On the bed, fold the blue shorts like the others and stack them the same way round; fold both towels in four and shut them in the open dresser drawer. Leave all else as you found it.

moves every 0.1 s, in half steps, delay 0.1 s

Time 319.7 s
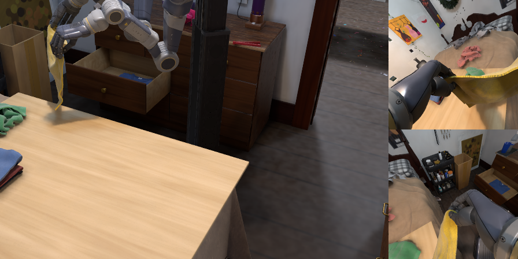C533 R367670687448578466467519593000t517547622i522560626m504555624r488551622l472553609e448681710 L390670622462592495588538529000t512451621i522444626m503444626r488451622l473449609e480687660

R498492540t500512495 L498492536500496500500i498512495
R501496522t500511495 L501496520t504491497
R502498506i498487495 L502498506
Li497512496
Rm500496499
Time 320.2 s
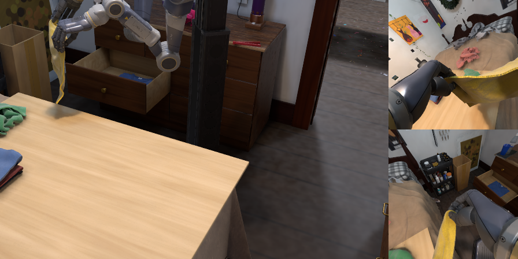C533 R366669696448578466467519593000t517546622i522560626m504555624r488551622l472553609e447682713 L389669630462592494587538531000t512451621i523443626m503443626r488451622l473449609e481687661

Rt500510496
Li498513495r500501500
Ll500501500
L504500500
hold
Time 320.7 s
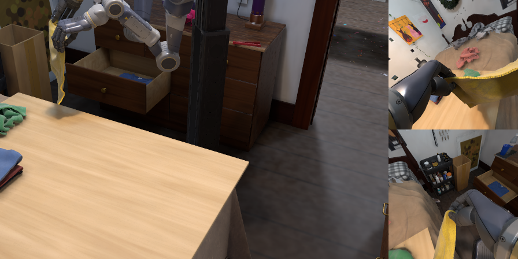C533 R366669696448578466467518593000t517546622i521560626m503554625r488551622l472553609e447682713 L389669630462592494587538531000t512451621i522443626m503443626r488452622l473450609e481687660

R502500500r500499500
hold
hold
R502498500
B500501501
